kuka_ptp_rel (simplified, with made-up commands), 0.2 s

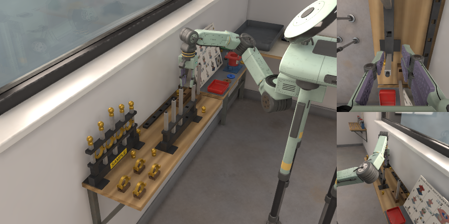R joints 46 114 -68 100 -62 105 -27, 659 78 245, 0 0 -100, 100 0 0, 32. Torso joints 582. Base. Camera 5 1522 1096, 39 -74 -55, -88 -47 0

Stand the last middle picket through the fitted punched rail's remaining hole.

PTP_REL {A1 4.51, A2 -0.89, A3 1.66, A4 -2.00, A5 -0.96, A6 2.53, A7 -5.81}
GRIP(35.6)
